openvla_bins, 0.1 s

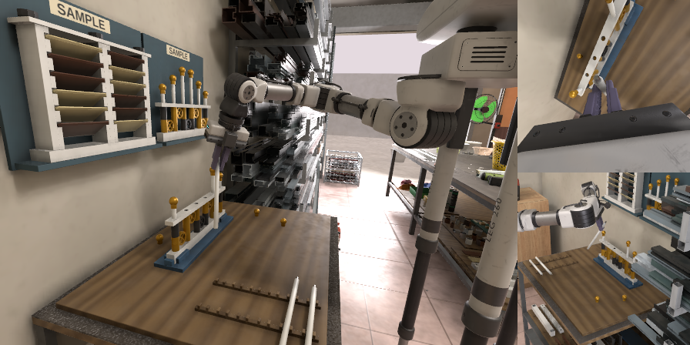R -118 -21 750, -32 87 38, 88 12 46, 11. Base. Camera 447, 4 -97 -24

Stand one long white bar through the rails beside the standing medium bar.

122 115 136 145 118 130 0 128 128 128
